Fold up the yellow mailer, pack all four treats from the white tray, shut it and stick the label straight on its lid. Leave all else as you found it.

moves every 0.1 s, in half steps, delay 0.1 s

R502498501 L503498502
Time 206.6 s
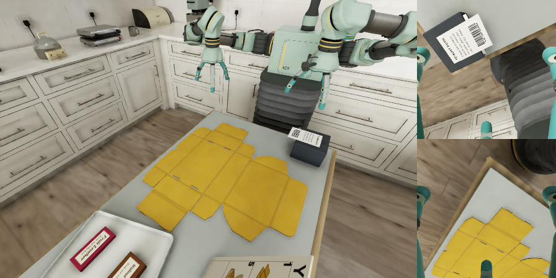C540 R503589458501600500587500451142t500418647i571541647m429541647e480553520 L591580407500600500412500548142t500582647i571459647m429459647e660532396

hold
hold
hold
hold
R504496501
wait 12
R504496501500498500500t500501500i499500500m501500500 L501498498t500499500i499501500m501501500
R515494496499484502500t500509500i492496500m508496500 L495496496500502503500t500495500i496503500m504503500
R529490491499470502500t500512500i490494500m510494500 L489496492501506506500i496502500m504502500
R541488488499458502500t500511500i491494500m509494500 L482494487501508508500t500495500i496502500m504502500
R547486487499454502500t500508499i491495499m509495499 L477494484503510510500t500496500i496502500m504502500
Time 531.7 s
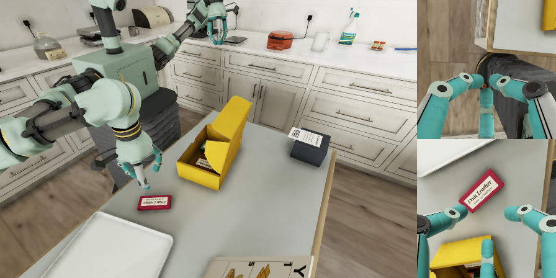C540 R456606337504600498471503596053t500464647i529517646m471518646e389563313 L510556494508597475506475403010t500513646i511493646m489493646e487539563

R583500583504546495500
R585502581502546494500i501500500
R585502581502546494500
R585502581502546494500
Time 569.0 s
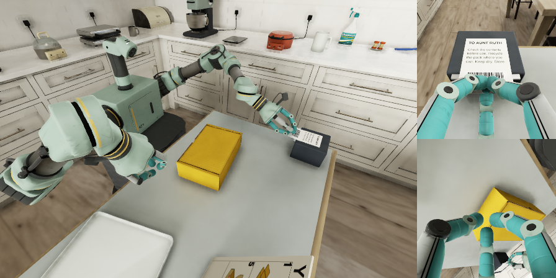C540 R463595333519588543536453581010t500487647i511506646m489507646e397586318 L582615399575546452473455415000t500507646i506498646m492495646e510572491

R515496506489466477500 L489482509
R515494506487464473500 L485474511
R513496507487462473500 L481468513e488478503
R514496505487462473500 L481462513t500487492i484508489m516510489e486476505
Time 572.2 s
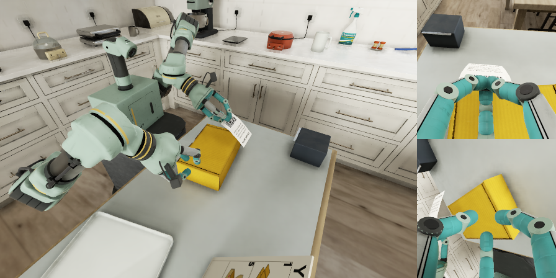C540 R486593335550576541415553506026t500479647i518510646m482511646e402591317 L513591385576552461484457411000t500507646i506498646m494495646e473538475

R516498505477468474500 L430502474502496501500
R516498505479466475500 L432502475500496503500
R516496505480466473500 L438500477
R516496505480466473500 L444500482
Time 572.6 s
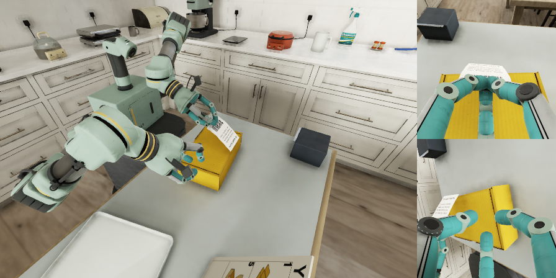C540 R489593335554573541425564483026t500479647i518510646m482511646e402593317 L501592380577552463486457411000t500507646i506498646m494495646e466537468

R515496503479468475500 L456500486502498501500
R514498505482472477500 L465500490
R509496504487482483500
hold
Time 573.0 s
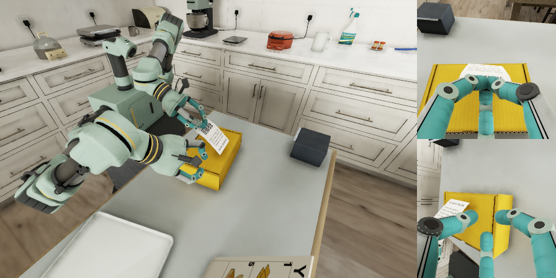C540 R492593336557570543441571462026t500479647i518510646m482511646e404594317 L493592377577553465488458410000t500507646i506498646m494495646e460537464

hold
hold
hold
hold
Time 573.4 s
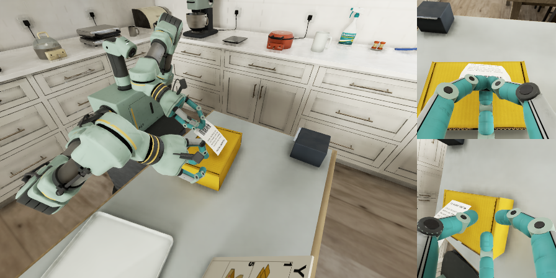C540 R493593336558569544445572458026t500479647i518510646m482511646e404594317 L492592377577553465488458410000t500507646i506498646m494495646e460537463

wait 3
R507502525 L495512504493496503500
R518508547 L491528506486492505500e501506488
R530514574500498500500 L490540507484490505500
R538518584 L491542509486492505500
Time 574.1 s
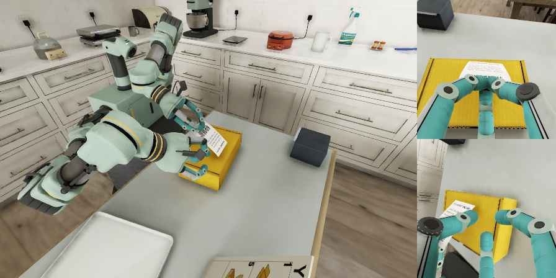C540 R494594340558569544445572458026t500479647i518510646m482511646e404595317 L491595377577553464491454412000t500507646i506498646m494495646e460537462

R540520591 L490540507492494504500
R541522594 L491538506
R537522589 L491536506
R533524581 L491534506
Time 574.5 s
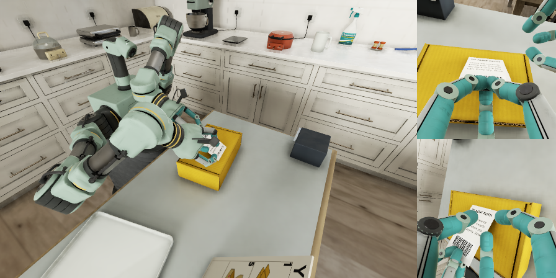C540 R502598355557569544445572458026t500479647i518510646m482511646e411597318 L490602378577553465495450414000t500507646i506498646m494495646e460539460

R527528569 L493534507
R524530559 L493534507
R520532551 L494534505
R518528543 L492532504
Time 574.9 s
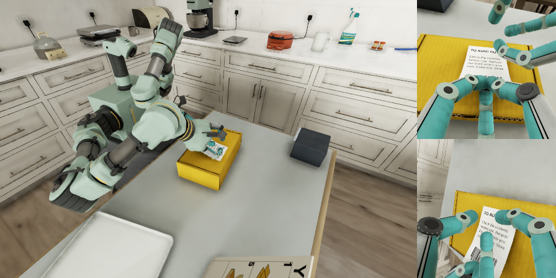C540 R506603366557569544445572458026t500479647i518510646m482511646e417600320 L488608378577553464495450414000t500507646i506498646m494495646e460540458

R512518528 L495520504
R505508516
L498502503i486507491m514509491
Lt500487492i484508489m516510489
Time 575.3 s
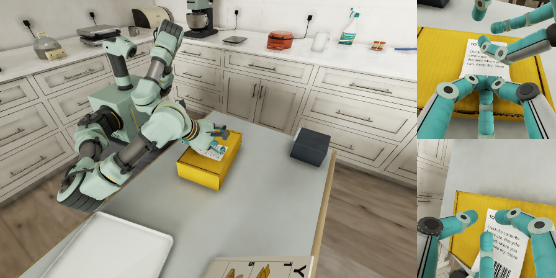C540 R509606370557569544445572458026t500479647i518510646m482511646e420602321 L488611379577553464495450414000t500507646i506498646m494496646e461541456

Lt500485491i482509487m517511487
Li481509487m518511486
hold
R498500503
R498516503
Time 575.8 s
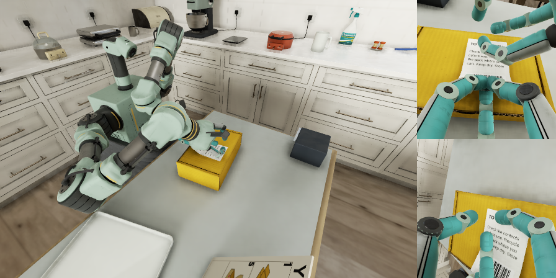C540 R509606370557569544445572458026t500479647i518510646m482511646e420602321 L488612379577553465495450414000t500507646i506498646m495496646e461541456

R495534504
R495542504
R496536502
R498522503
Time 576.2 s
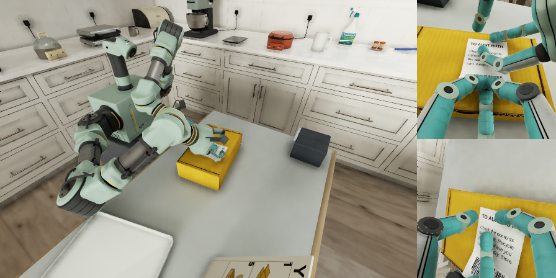C540 R508612370557569544445572458026t500479647i518510646m482511646e419605320 L488612379577553465495450414000t500507646i506498646m495496646e461541456

Rm500501501
Ri500503501m500503501 Lm518512486
Ri500505502
Rm499505502
Ri500506502m499506502
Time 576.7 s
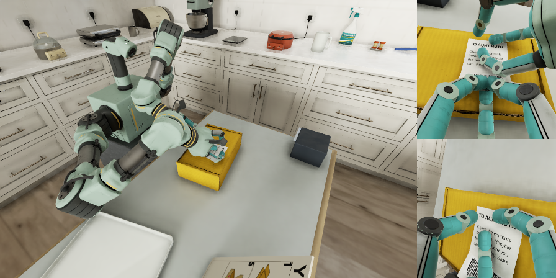C540 R508613370558569544445573458024t500479647i518507646m482507646e418606320 L488612379577553465495450414000t500507646i506498646m494496646e461542456

Ri501507502 Lt500492496i490505494m509506494
Ri501508502m499507502 L498498503t500499500i499500500m501500500
Ri501508502m499507502 Lt500502500i501499500m499499500
Ri501509502m499508502 L498496503t500503500i502498500m497498500
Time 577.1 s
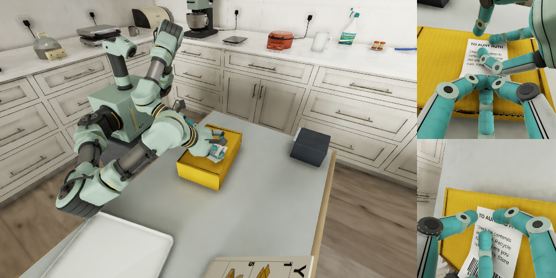C540 R508613370558569544446573458024t500479647i518507646m482508646e418606320 L488611379577553465495450414000t500508647i508498646m494496647e461542456

Ri501509502m498508502 L490498507t500503499i503498499m496498499
Ri501510502m498508502 L475496514t500505500i504496500m494496500
Rm498508502 L460496521t500505499i505495500m493496500
Rm498508502 L447494529t500504500i504495501m492495501
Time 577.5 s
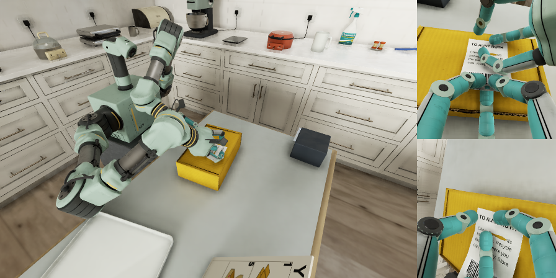C540 R508613370558569544446573458024t500479647i515509646m482509647e418606320 L487611379577553465495450414006t500513646i511496646m492496645e460541456

Ri506509503 L452484542t500507500i506495501m487492501
L467466563t500508501i507495501m485491501
Ri508508503m499508501 L487450582m487493499
Rm499507501 L504442597i503498500
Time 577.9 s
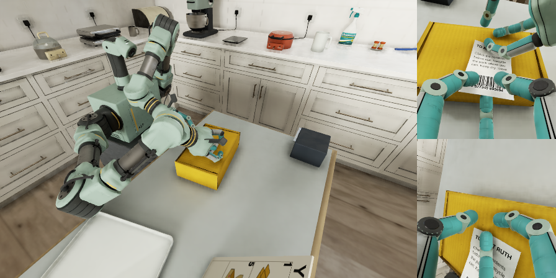C540 R507612370558569544446573458024t500479647i514510646m482510647e418606320 L480608387577553464495450414029t500521647i518490647m478487647e457538459

R499502504i509509503m499506501 L521444604t500507500i506496500m491495499
R494486505i510509504m499506501 L543454608t500515500i513493500m485492499e549478617
R483484510i510508504 L559464609i512493500m485492499e574498620
R473492513i509507503 L567470608m489493499e579508623
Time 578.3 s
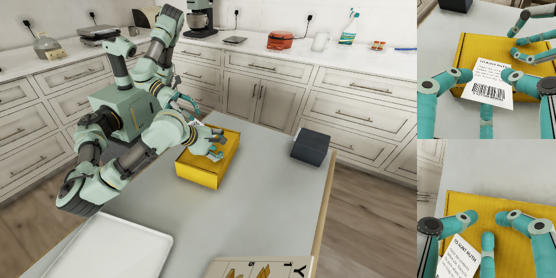C540 R507612371557569544445572458028t500479647i518513647m482514647e418606320 L484600404577553464494450414053t500532647i527484647m465480646e460531477

R472506514m500498500 L563476600m494497499
R480518510i502503501m500496500 L552480582m499499500
R488520506i499503500m501495499 L535486557m502501501
Ri496505500 Lm504502501
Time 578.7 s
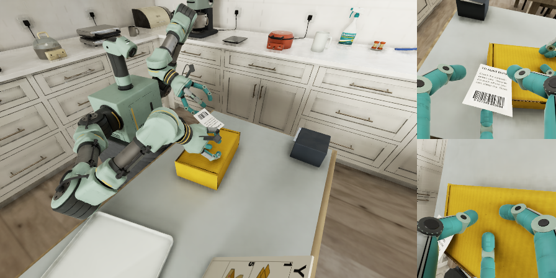C540 R503612372558569543446573458032t500479647i527511648m481512647e416606319 L494596419577553464494450414067t500537647i532481647m458476645e471533497

Ri494505500 Lm506503501
Ri492508500 Lm506504501
R498500506i492509501 Lm506503501
R498484506i492510501m500502501 Lm505503501
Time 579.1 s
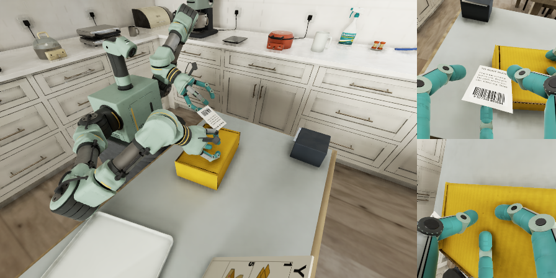C540 R503613372558569544446573458027t500479647i523507647m482509646e415607318 L496596422577553464495450414062t500537647i532481647m464479646e473533502

R487476511i495509501 Lm504502500
R470480518i496509500
R460492521i498503500 Lm502501500
R467506515i501496499
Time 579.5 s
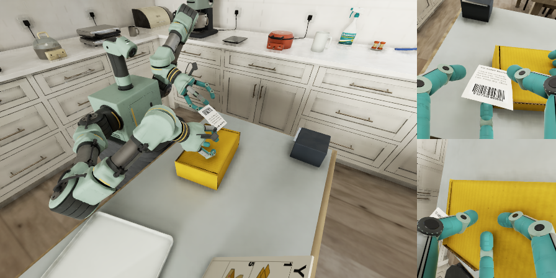C540 R500610374557569544445572458028t500479647i516517647m482511647e415605318 L496596422577553465495450414059t500537647i532481647m468481647e472533502

R483516510i503494499
R494520505 Lm499500500
R498516503
R498510503i501500501
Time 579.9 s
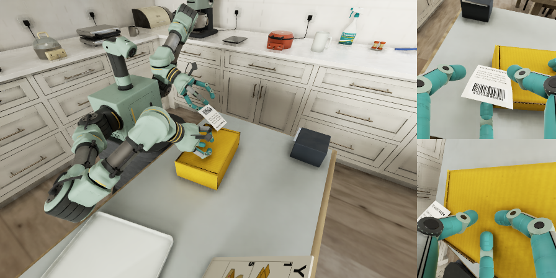C540 R497613375558569544445572458025t500479647i517510646m482510647e412606317 L496596422577553465495450414058t500537647i532481647m468482647e472533502

Lm499499500
Ri501503502
R498498506i501504502m499504501
R491482509i501505502 L500498503
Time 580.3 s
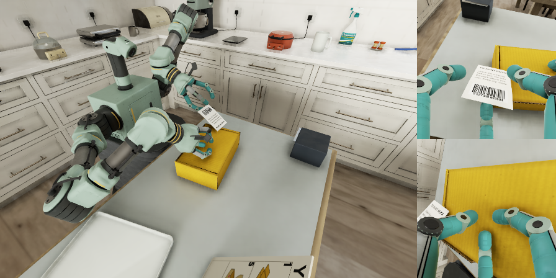C540 R497613375558569544445573458024t500479647i518507646m482508646e411607317 L496596422577553465495450414059t500537647i532481647m467481647e472533502

R482478514i501506502m499505501
R471486516
R472504514i500500499m499500500 Lm499500500
R480518510m500499500
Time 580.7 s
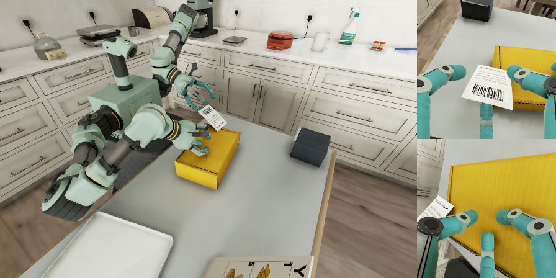C540 R494611377557569544445572458028t500479647i518512648m482512647e411606317 L496596422577553465495450414059t500537647i532481647m467481647e472533502

R491520506i500498499m500498500
R498512503
Rm500501500
Ri500504501
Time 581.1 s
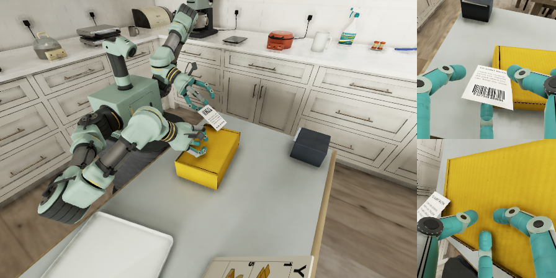C540 R492613377558569544445573458025t500479647i518507646m482508646e409607316 L496596422577553465495450414060t500537647i532481647m467481647e472533502

R502490504m500503501
R502464504i500505501m500504501
R490438493t500492500i508510501m492509501
R468418472t500483500i515510500m485509500 Lm500499500
R441420448i514507500
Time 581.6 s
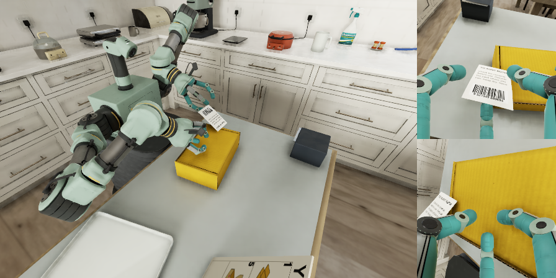C540 R492608377557569544445572458035t500475647i522514647m478514647e410605317 L496596422577553465495450414060t500537647i532481647m467481647e473533502

R422430427
R412442417
R408448412i501500500
R417454420 Lm501501500
